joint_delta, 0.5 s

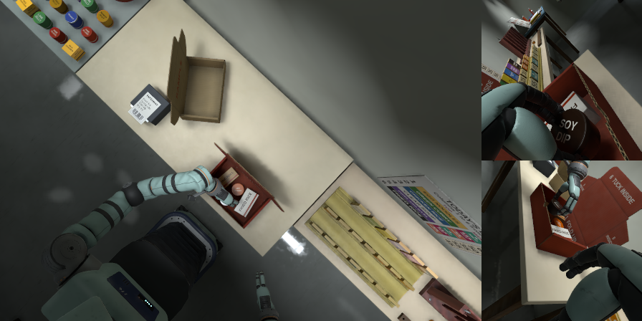R joints -25 104 14 129 117 -31 -20, 367 -306 926, 6 7 -100, 64 76 9, 76, tips 13 -5 104, 18 84 106, 4 84 106. L joints 47 14 -21 88 88 -100 -7, 506 -1 863, 1 -10 -99, -17 98 -10, 41, tips 13 -8 104, 17 -64 105, 4 -61 106. Torso joints 228. Base. Camera 587 -2 2084, 5 6 -100, 69 -72 0

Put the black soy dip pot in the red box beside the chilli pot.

R500500499500501500499499t500500500i500500500m500500500 L468493474435461588391485t501488499i500507499m500504499 B500500500
